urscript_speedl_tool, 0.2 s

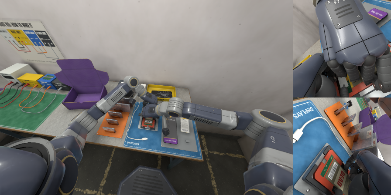R 18 534 322, 5 94 34, -99 0 15, 32, tips 15 15 108, 16 79 109, 6 44 74, -9 40 66, -21 39 59. L 27 539 383, 0 100 1, -99 0 15, 17, tips 17 -24 106, 17 -68 108, 6 -44 74, -10 -40 66, -22 -39 60. Base. Camera 554, 0 74 67, 100 0 0

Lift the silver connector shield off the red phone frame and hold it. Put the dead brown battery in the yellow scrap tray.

speedl(in_tool([0.013, 0.001, 0.033, 0.01, 0.01, -0.01]), a=5) # right
rq_move(170) # right
set_thumb([0.000, 0.000, 0.000]) # right
set_index([0.000, 0.000, 0.000]) # right
set_middle([0.000, 0.000, 0.000]) # right
set_ring([0.000, 0.000, 0.000]) # right
set_little([0.000, 0.000, 0.000]) # right
speedl(in_tool([0.000, 0.000, 0.000, 0.00, 0.00, 0.00]), a=5) # left
rq_move(212) # left
set_thumb([-0.002, 0.019, -0.001]) # left
set_index([0.001, -0.012, 0.002]) # left
set_middle([0.000, 0.000, 0.000]) # left
set_ring([0.000, 0.000, 0.000]) # left
set_little([0.000, 0.000, 0.000]) # left
set_base([0.000, 0.000, 0.00])
